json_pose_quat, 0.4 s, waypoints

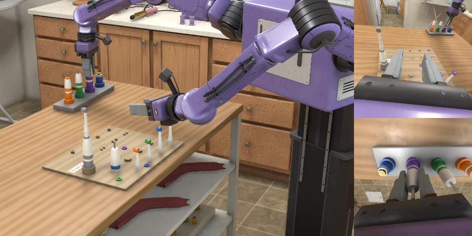R 288 -800 98, 0 0 -100, 80 60 0, 25. L 496 -155 202, 15 -96 -25, -99 -15 -1, 42. Base. Camera 1300 1020 742, -57 -73 -37, -79 62 0
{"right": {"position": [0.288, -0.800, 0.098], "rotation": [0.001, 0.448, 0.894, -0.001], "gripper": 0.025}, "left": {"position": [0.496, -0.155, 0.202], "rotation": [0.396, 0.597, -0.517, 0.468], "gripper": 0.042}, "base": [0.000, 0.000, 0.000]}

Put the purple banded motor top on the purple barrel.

{"right": {"position": [0.289, -0.800, 0.095], "rotation": [0.002, 0.835, 0.551, 0.003], "gripper": 0.017}, "left": {"position": [0.497, -0.155, 0.202]}}
